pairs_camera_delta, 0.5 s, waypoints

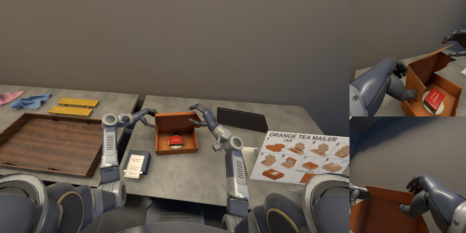R 86 -10 603, -78 -18 59, -4 -94 -34, 46, tips 16 17 124, 21 82 123, 4 74 125, -12 74 122, -28 76 110. L -110 26 681, 73 48 50, -33 87 -36, 48, tips 15 -15 125, 21 -78 125, 4 -78 125, -13 -78 122, -27 -80 109. Base. Head 0 52. Camera 1524, 0 -62 -78

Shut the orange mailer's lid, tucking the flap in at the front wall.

R: position x=+74 y=-11 z=+10 rotation rx=-14.6 ry=+7.0 rz=-2.0 grip=+2 thumb thumb_x=-1 thumb_y=-2 thumb_z=+0 index index_x=+0 index_y=-3 index_z=+2 middle middle_x=+0 middle_y=+4 middle_z=+0 ring ring_x=-1 ring_y=+5 ring_z=+0 little little_x=+0 little_y=+4 little_z=-1 | L: position x=+1 y=+0 z=+0 rotation rx=-0.1 ry=-0.1 rz=-0.1 grip=-1 thumb thumb_x=+1 thumb_y=-1 thumb_z=+0 ring ring_x=+0 ring_y=+0 ring_z=+0 little little_x=+0 little_y=+0 little_z=+0 | base forward=+0 left=+0 turn_left=+0.0
